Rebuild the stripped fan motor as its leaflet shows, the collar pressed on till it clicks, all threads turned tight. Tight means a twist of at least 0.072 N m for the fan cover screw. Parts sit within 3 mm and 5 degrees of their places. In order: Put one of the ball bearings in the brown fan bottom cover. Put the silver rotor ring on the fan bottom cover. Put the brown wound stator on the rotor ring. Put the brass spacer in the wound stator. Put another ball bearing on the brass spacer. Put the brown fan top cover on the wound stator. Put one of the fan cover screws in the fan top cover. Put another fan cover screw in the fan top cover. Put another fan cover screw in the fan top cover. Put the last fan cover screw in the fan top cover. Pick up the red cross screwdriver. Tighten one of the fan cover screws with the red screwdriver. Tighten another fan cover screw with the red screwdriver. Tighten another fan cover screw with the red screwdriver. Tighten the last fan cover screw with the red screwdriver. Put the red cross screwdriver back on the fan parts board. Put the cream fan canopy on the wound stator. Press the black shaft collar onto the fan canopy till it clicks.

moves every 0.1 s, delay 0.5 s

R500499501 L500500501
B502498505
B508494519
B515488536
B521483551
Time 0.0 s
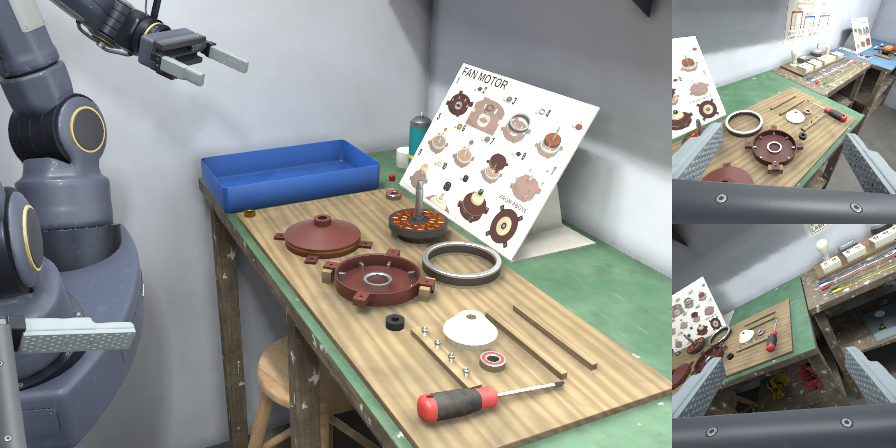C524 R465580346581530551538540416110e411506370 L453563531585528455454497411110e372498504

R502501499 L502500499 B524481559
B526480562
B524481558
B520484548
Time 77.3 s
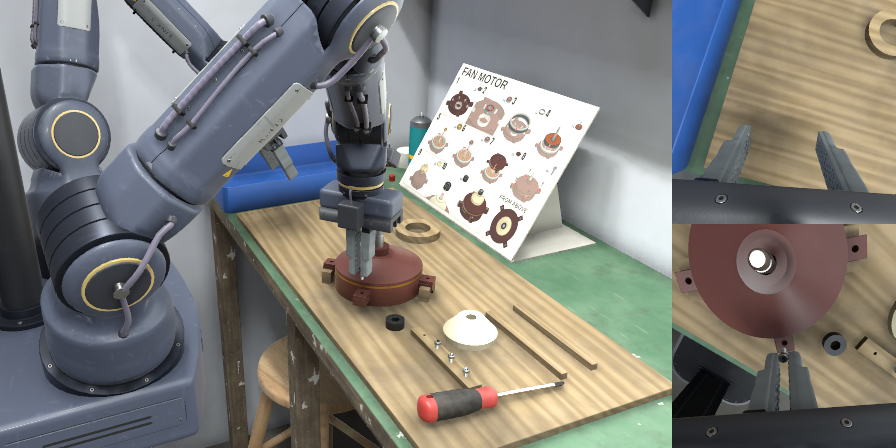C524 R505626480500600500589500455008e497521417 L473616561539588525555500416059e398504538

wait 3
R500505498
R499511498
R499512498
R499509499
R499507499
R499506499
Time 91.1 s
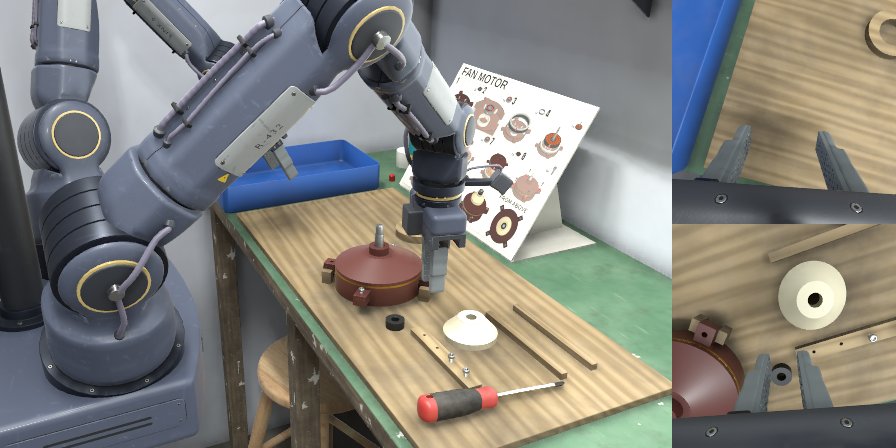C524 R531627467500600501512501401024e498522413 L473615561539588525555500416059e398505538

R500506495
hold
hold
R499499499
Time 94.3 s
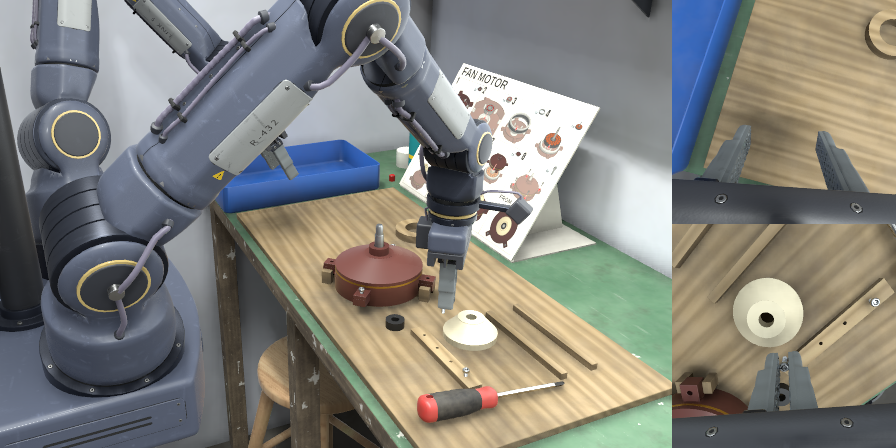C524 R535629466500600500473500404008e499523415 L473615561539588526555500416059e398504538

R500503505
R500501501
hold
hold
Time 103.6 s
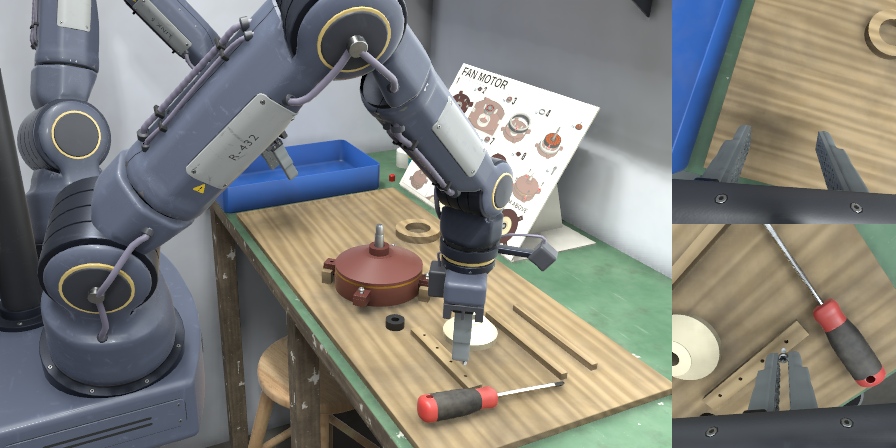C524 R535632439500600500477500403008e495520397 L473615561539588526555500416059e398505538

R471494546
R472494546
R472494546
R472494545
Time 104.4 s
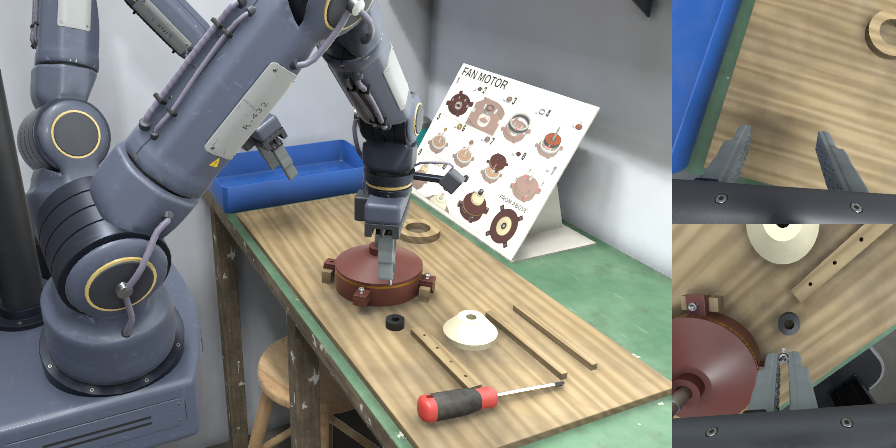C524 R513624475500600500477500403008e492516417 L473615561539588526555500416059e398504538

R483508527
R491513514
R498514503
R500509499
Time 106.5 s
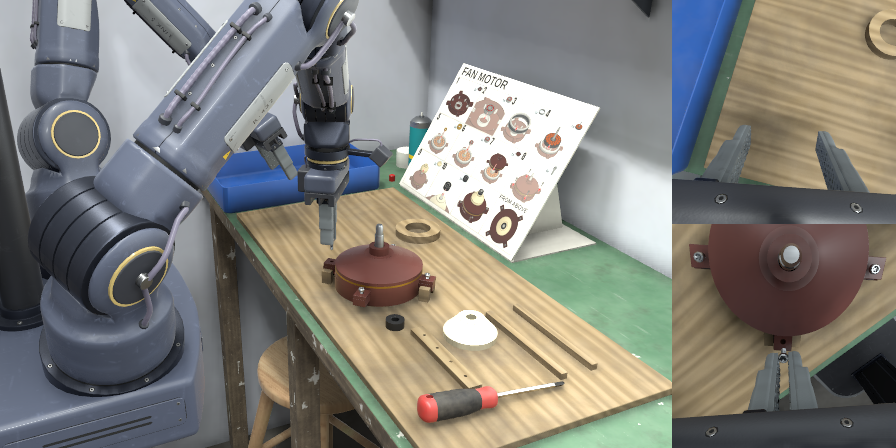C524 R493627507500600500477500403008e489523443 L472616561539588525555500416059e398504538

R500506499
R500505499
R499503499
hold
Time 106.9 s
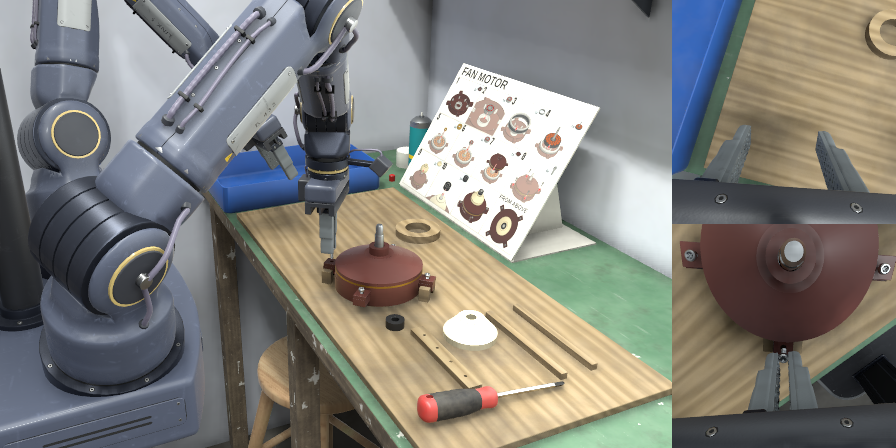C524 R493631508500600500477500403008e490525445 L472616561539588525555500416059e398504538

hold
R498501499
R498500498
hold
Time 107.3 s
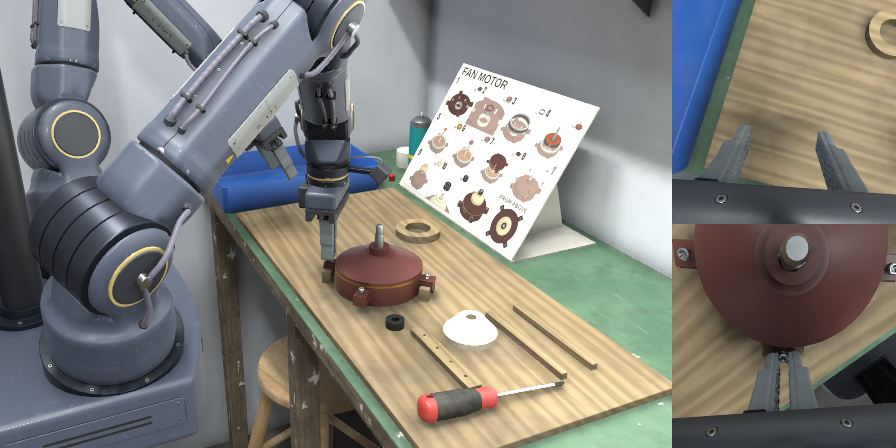C524 R494633508500600500477500403008e491526446 L472616561540588525555500416059e398504538

R499500497
R500500497
R501500497
R502500498
R502500499
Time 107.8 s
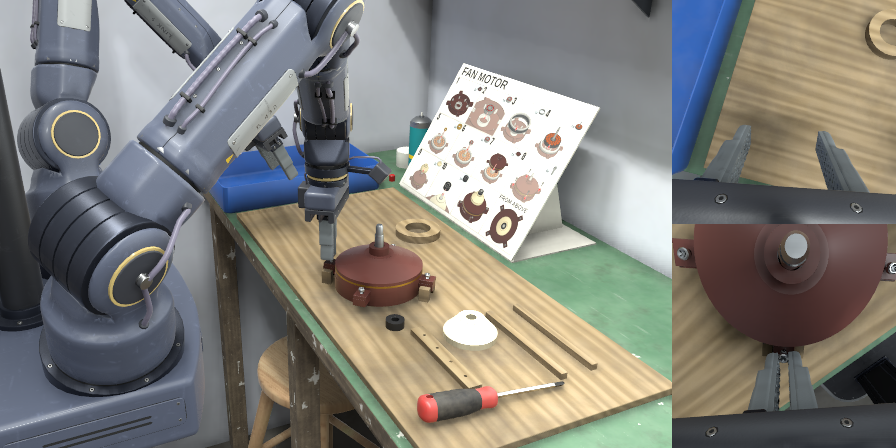C524 R493634508500600500477500403008e490526446 L473616561539588525555500416059e398504538

hold
R501500500
R500500501
hold
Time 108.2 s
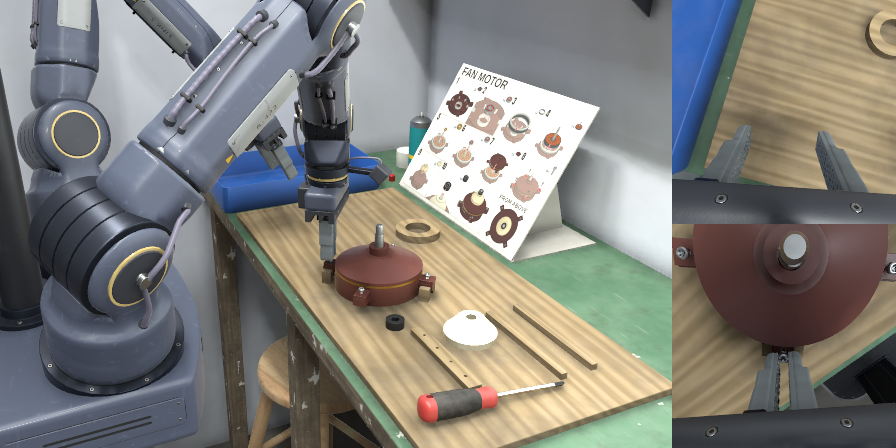C524 R493634507500600500477500403008e491526446 L472616561540588525555500416059e398504538

R499500500
R498500499
hold
R499500498
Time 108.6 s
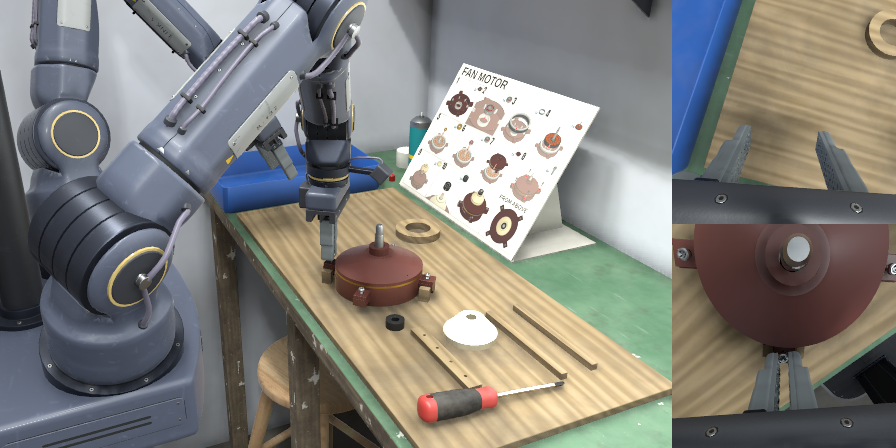C524 R494634508500600500477500403008e491526446 L472616561540588525555500416059e398504538

hold
R499500498
hold
hold
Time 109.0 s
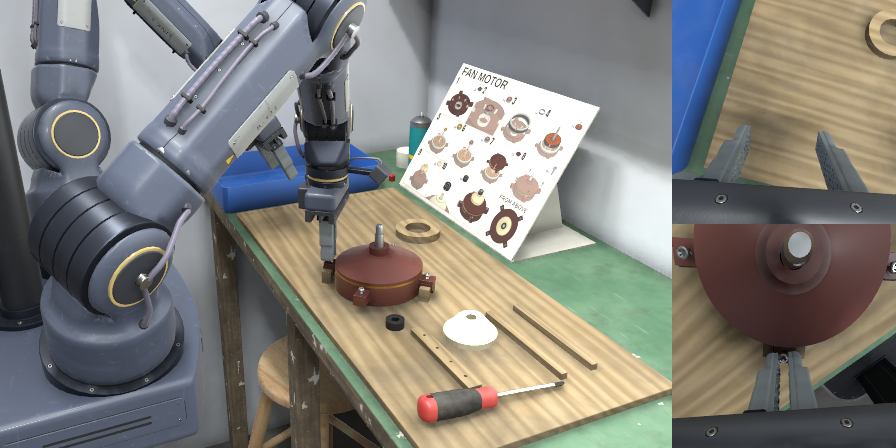C524 R493634508500600500477500403008e491526447 L473616561539588525555500416059e398504538

R499501499
R500503499500500500510
R500502499500500500506
hold
R500499498
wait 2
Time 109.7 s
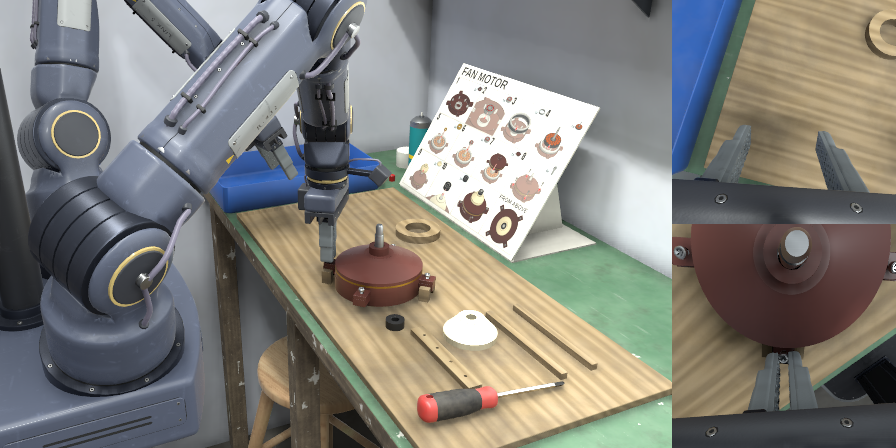C524 R493635508500600500477500403008e491526447 L472616561539588525555500416059e398504538

hold
R499488499
R500476498500500500503
R503466493500499499500
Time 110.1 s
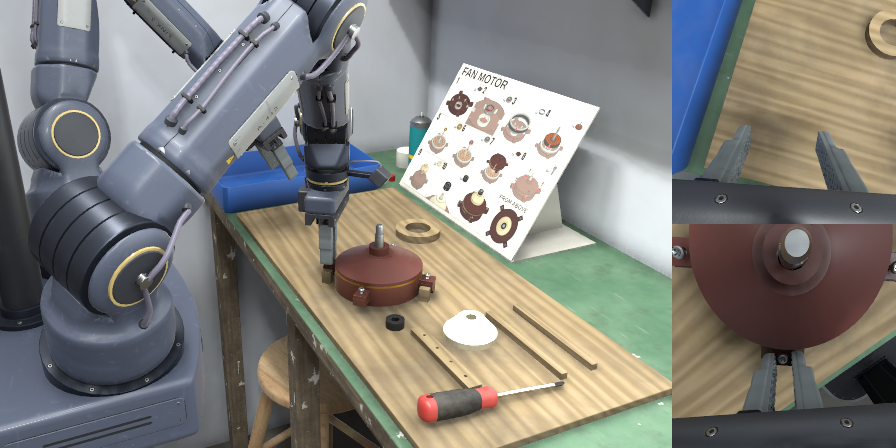C524 R493635507500600500477500403014e491527447 L472616561540588525555500416059e398504538

R508463485500497498509
R517475471501494496500e493480470
R524493459501492494506e496484468
R527502453500491492500
R528503451500491492506
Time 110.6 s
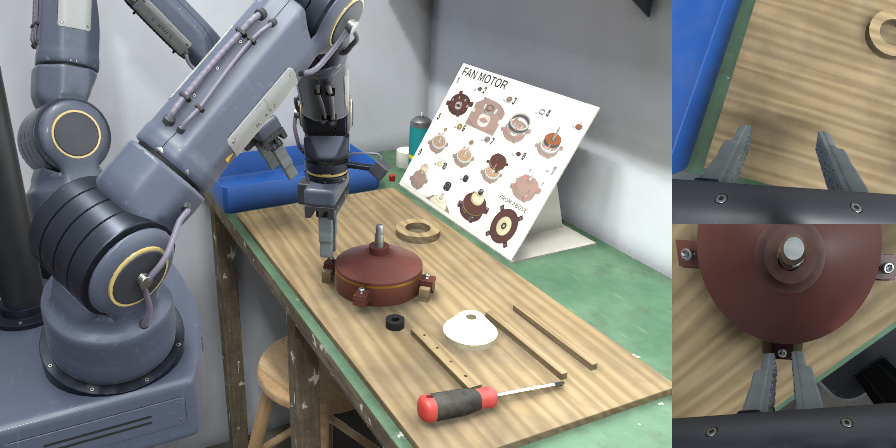C524 R493630507500600500477500403014e490524445 L472616561539588525555500416059e398504538

R528504451500491492500
R527504453500491492507
R527504453500491492500
R527503453500491492506
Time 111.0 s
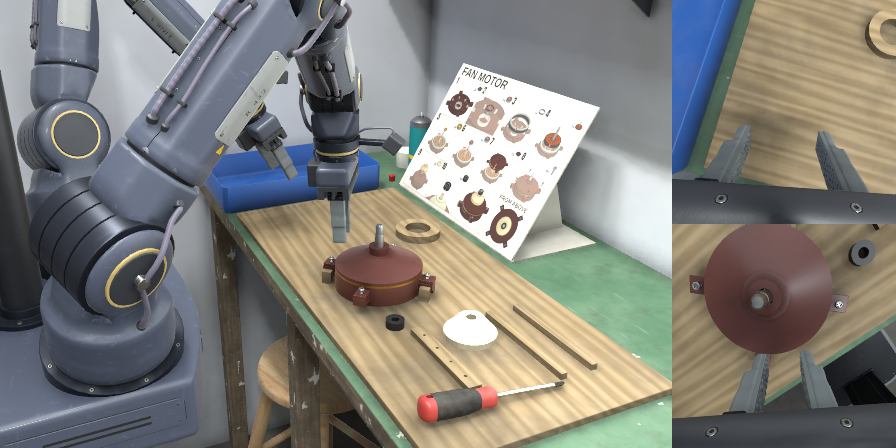C524 R500620496506600501485502401029e487516432 L472616561540588525555500416059e398505538

R527503453500491492500
R528503452500491492500
R528504453501491492500
R527504453501491492500
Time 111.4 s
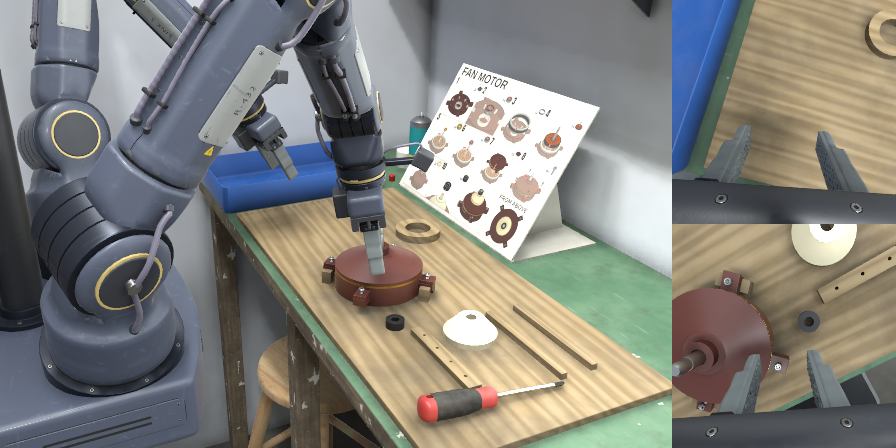C524 R513622476518598503499503400042e486512418 L473616561540588525555500416059e398505538

R526503453500491492500
R527503454500491492500
R524505458500492493500
R519507466500494494500
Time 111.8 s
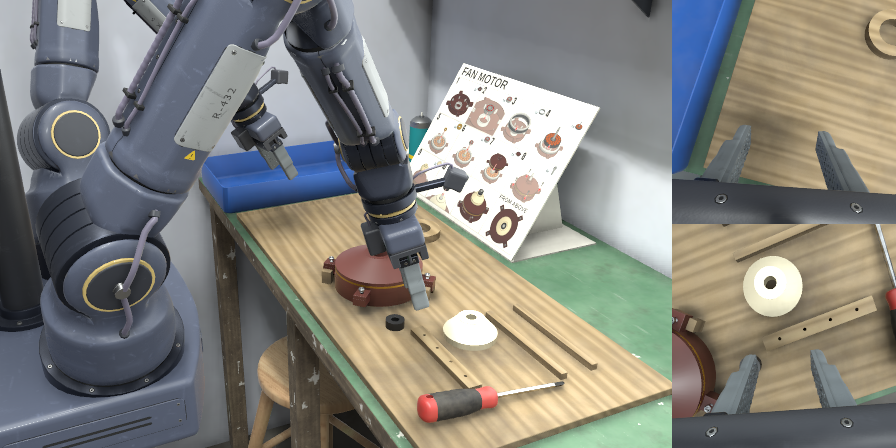C524 R525624456528596507514503401048e484510405 L473616561540588525555500416059e398505538

R511511480500496496500
R504513492
R500508499
R499502500
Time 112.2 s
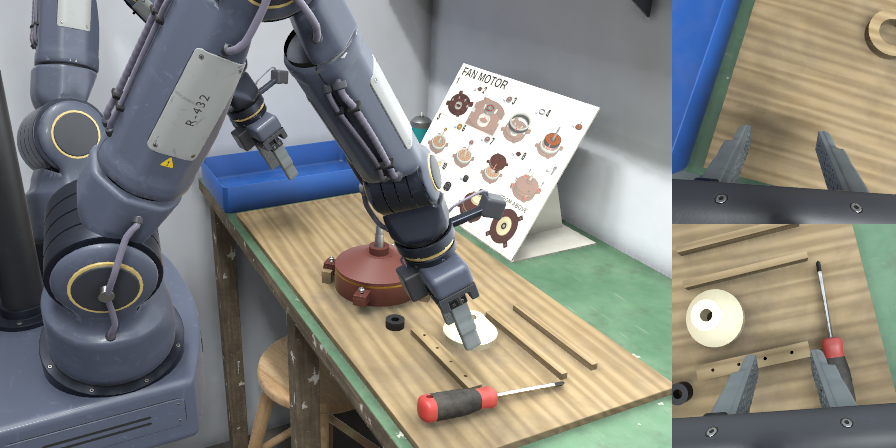C524 R538626436538592513528502404048e481510394 L473615561540588525555500416059e398505538

hold
hold
hold
hold
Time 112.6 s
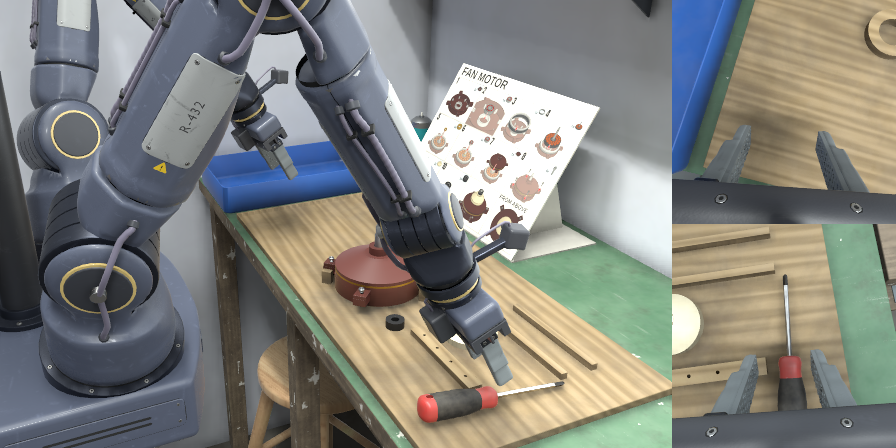C524 R543631426542589515534500406048e484512393 L473615561539588526555500416059e398505538

R500500500
R500500501
hold
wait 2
R495504495500501500488
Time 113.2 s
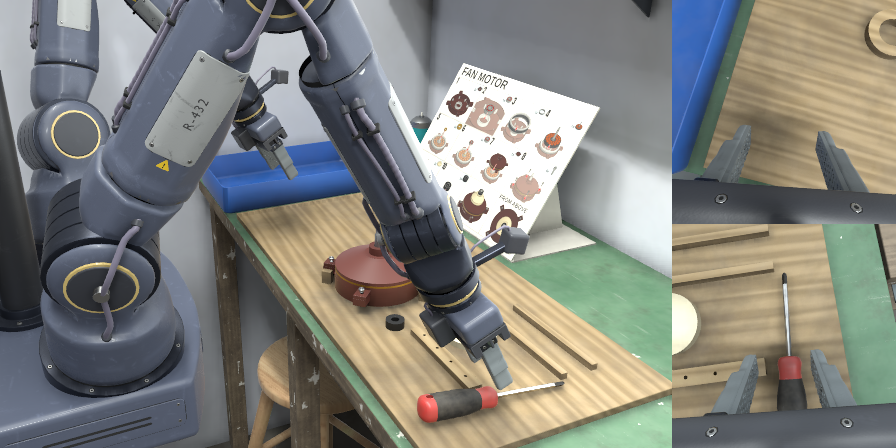C524 R543631426542589515534500406048e485512395 L473615561539588526555500416059e398505538

R491510491e504504497
R491517493e512512485
R496520496e517519479
R499518499
R499512500
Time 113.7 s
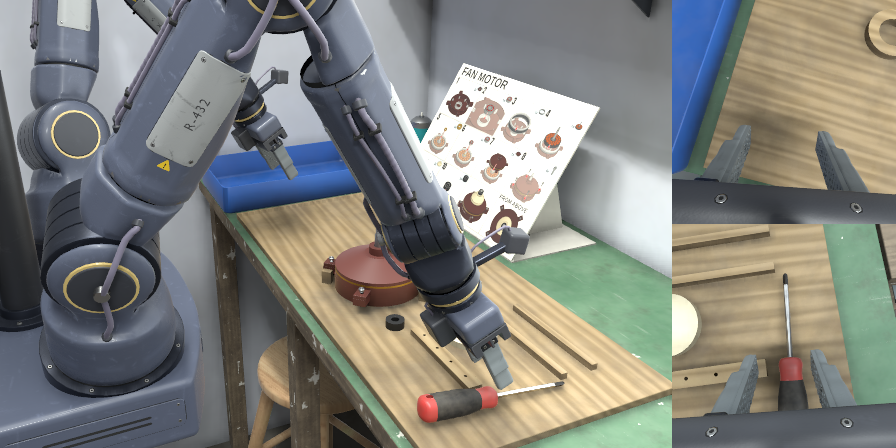C524 R543632426542589515534500406048e485512395 L473615561539588526555500416059e398505538

R499505500
hold
hold
R500499500500500500464
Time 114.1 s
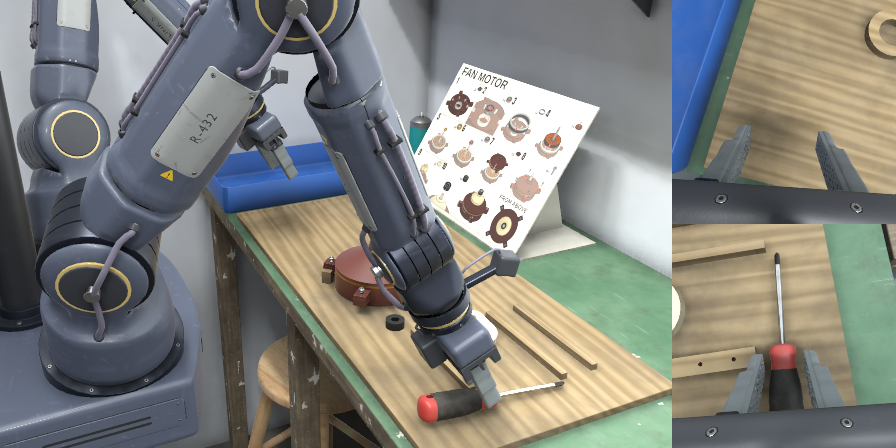C524 R541638424542590515533500406036e489516390 L473615561539588525555500416059e398504538

hold
hold
hold
hold
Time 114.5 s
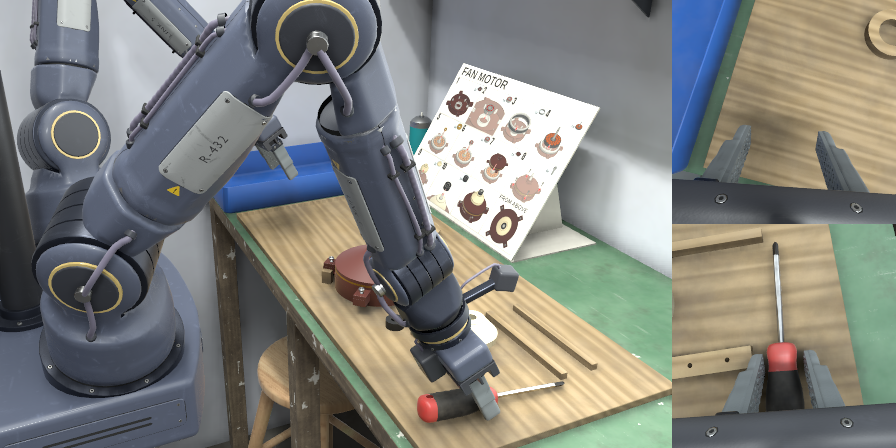C524 R541642424542589515533500406036e492520387 L473615561539588526555500416059e398505538

hold
hold
hold
R498488499 L503496489500503499500
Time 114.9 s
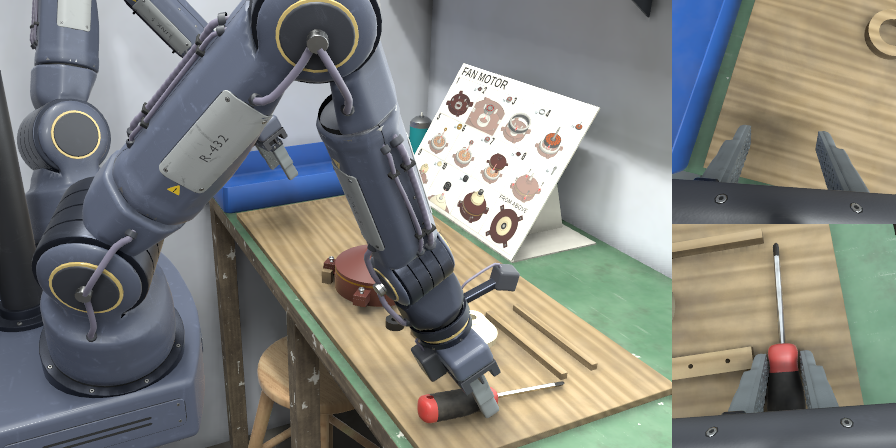C524 R541642424542590515533500406028e492520388 L473615561539588526555500416059e398505538

R498478500 L506493480500506497500
R496479502500502502500e483479527 L505493480501505497500
R496486505500503503500e489486527 L504495485501504498500
R499488507500504502500e492492512 L504496488500504499500
R498489506500504503500e494498493 L503496488500503499500
R497490504500503503500e495500486 L503495488500503498500
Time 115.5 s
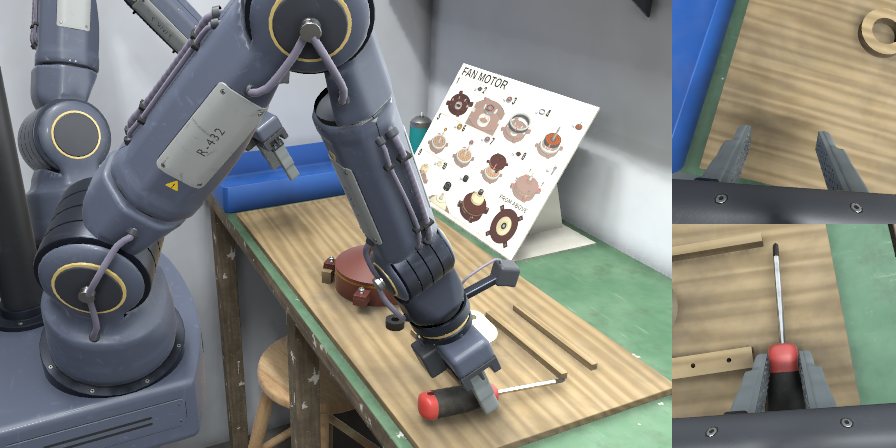C524 R541639424542590515533500406027e491518389 L474614558541588524552499415059e398504538

R496490505500503503500e496500489 L503495488500503498500
R496490506500504504500e496499492 L503496488500503498500
R496489506500504504500 L503496488500503498500
R494485510500506506500 L505494482500505498500
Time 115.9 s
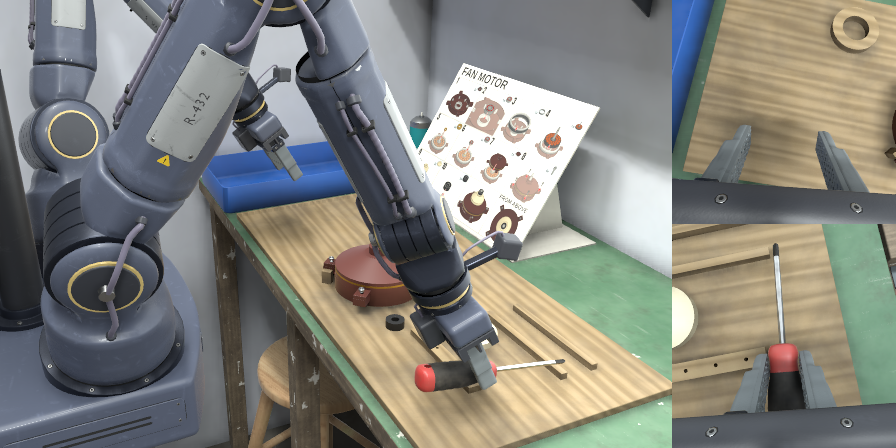C524 R540632426540591513528501404027e484511397 L476612552545587522547499412059e397503536

R488476522501514512500 L510489466500509496500
R482467534501520518500 L514485453501513494500
R479463540501523522500 L516482447501514493500
R479464539501522522500 L516482448500514493500
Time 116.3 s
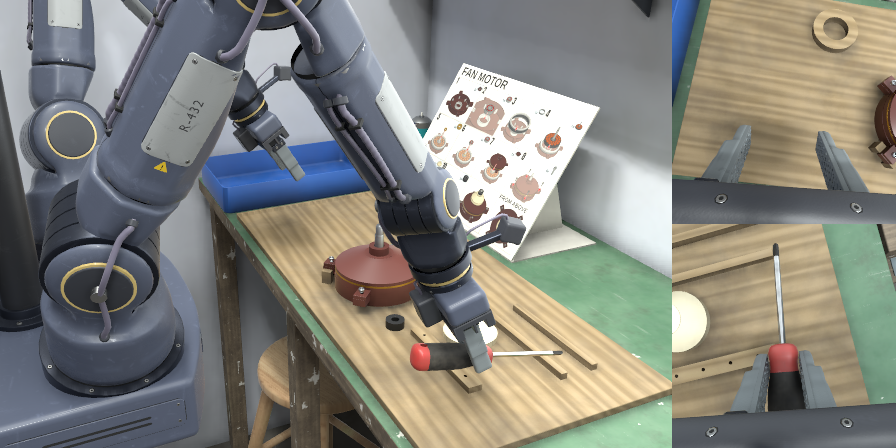C524 R539628428535593511523502403027e482511392 L478611547548585521543497410059e396503535

R481466536500520520500 L516483449500514493500
R484470532500517517500 L516483448500514494500
R488478523500513512500 L516483447501514494500
R492487514500509508500 L516483446501515493500
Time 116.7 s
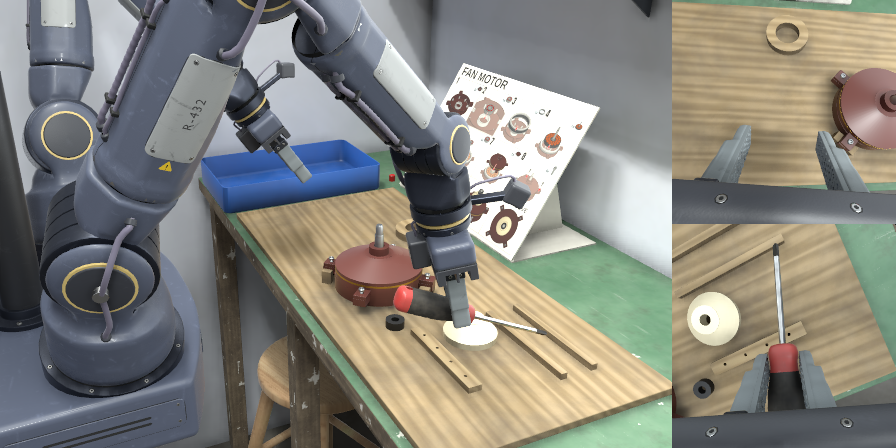C524 R533617439517598505499505400027e480509392 L483606531556581514528496404059e395502533

R496494506 L515482447500515493500
L515482448500514493500
L515482447500514493500e524503499
L514482447500514493500
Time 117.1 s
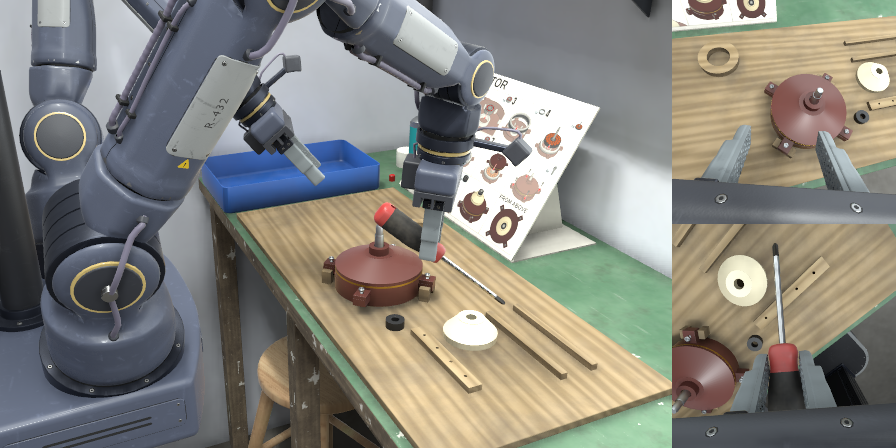C524 R526603454491599504471501404027e483510398 L491598508565576502508495400059e398502532

L513483453500513494500
L511486461500511495500
L508489470500508496500
L504493482500505497500
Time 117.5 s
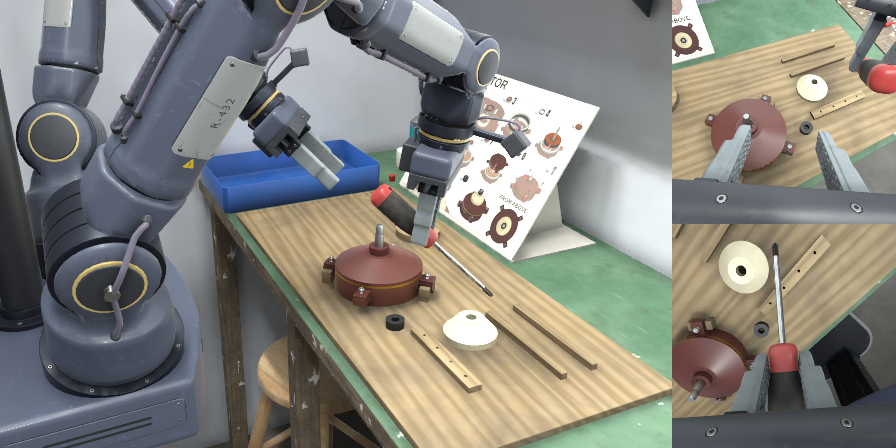C524 R524601456486599505466500406027e485511400 L498591486572569488486497401059e406502530

hold
L499498498
hold
hold
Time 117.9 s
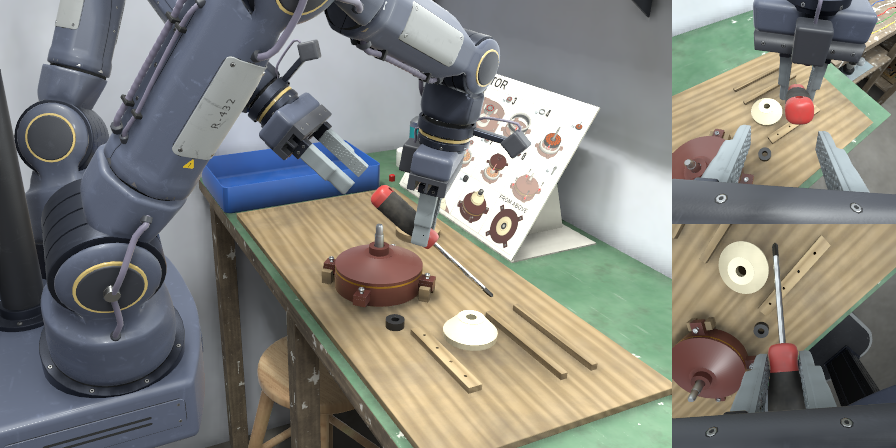C524 R524601456486599505466500406027e485511400 L504585466573563475468499405059e416503528

hold
hold
L499500501
hold
L498499501
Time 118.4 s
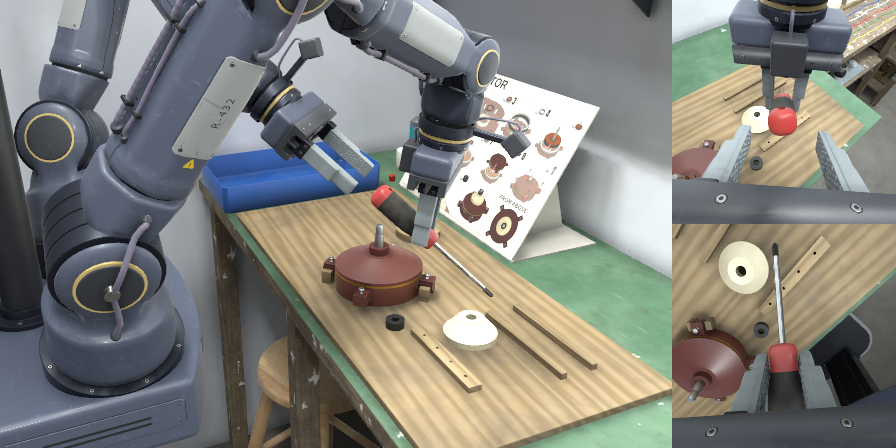C524 R524601456486599505466500406027e485511400 L505584463574562473466500406059e418503528

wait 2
L505505498
L513511495
L520517492
L523520490
L521518491
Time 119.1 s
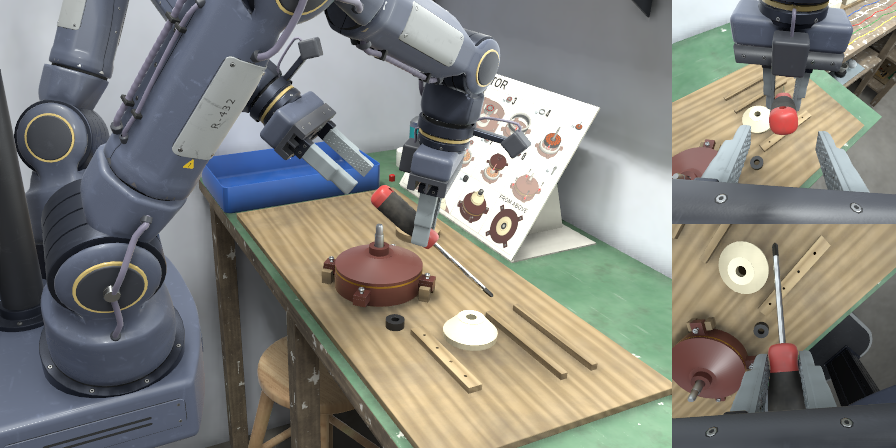C524 R524601456486599505466500406027e485511400 L505584463574562473466500406059e418503528

L517514493
L512510496
L508507497
L504503498
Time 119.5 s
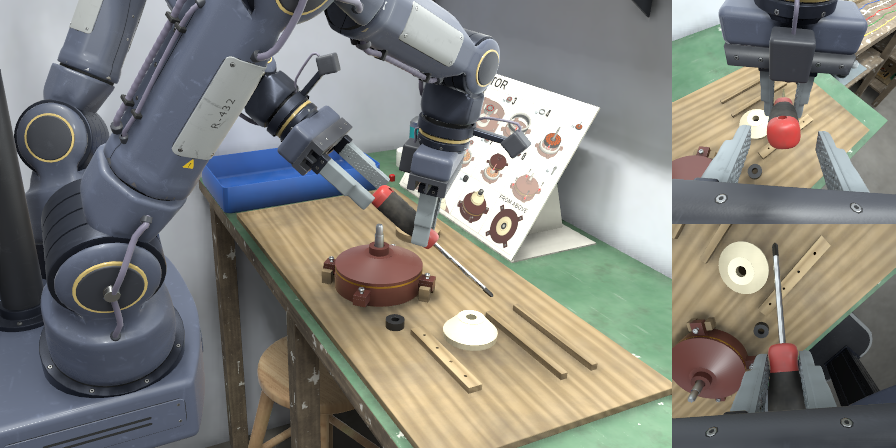C524 R524601456486599505466500406027e485511400 L512589461574562473466500406059e426506527

hold
hold
L499499501500500499460
L499499501500500499460
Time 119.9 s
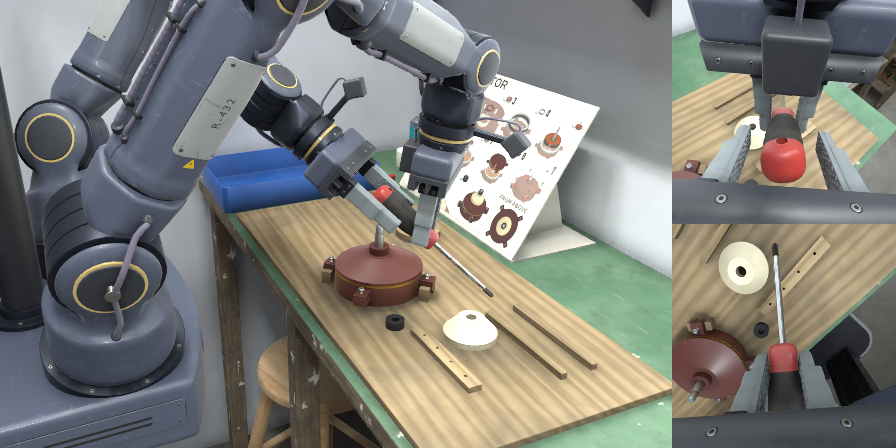C524 R524601456486599505466500406027e485511400 L519595458574562473466500406059e438512526

L498500500500500500460
L498500500500500500460
L499499500500500500460
hold
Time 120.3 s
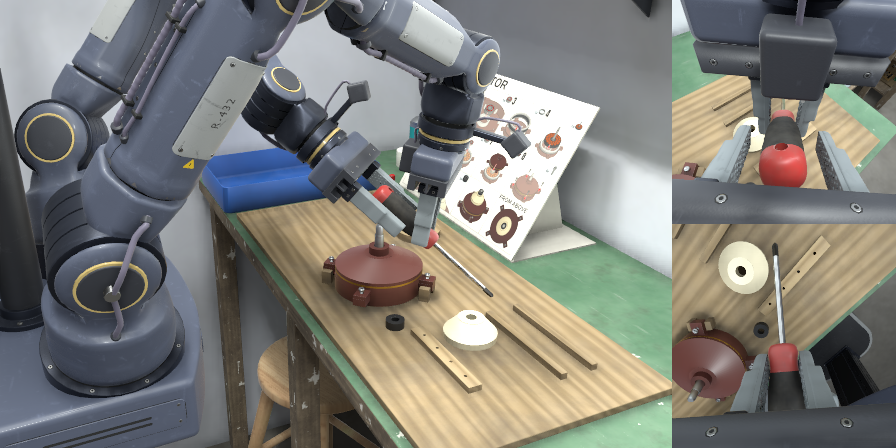C524 R524601456486599505466500406027e485511400 L520596458574562473466500406059e440513525

hold
R499499500
hold
hold
